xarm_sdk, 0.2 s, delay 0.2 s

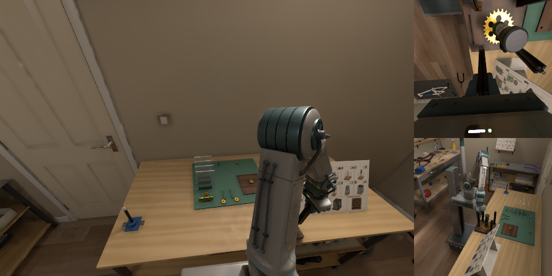R 313 -348 211, 2 -28 -96, 100 4 1, 20. Base. Camera 12 143 811, 83 -7 -55, -9 -100 0
arm.set_servo_cartesian([313.1, -347.7, 211.1, 179.4, 16.1, 91.9])
arm.set_gripper_position(153)
base.move(0.0, 0.0, 0.0)

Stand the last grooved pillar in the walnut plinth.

arm.set_servo_cartesian([311.2, -348.6, 162.2, 179.4, 16.1, 91.3])
arm.set_gripper_position(68)
